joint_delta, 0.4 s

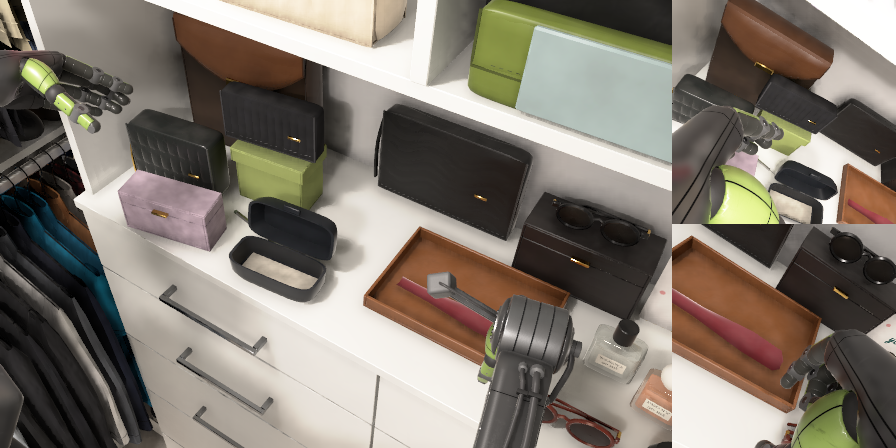R joints -24 123 40 80 118 -69 14, 510 -399 94, -2 14 -99, 100 0 -2, 33, tips 15 14 124, 15 80 126, 6 44 74, -10 40 66, -21 39 59. L joints 118 29 -33 92 77 -115 120, 406 112 335, 34 -81 -48, -83 -50 26, 96, tips 15 12 123, 21 -106 124, 4 -106 125, -13 -107 122, -28 -104 102. Torso joints 427. Camera -7 -484 803, 60 38 -70, 55 -84 1

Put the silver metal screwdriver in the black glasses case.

R644396472545455381473499t500499500i500501500m500500500r500500500l500500500 L499500500500499500499500
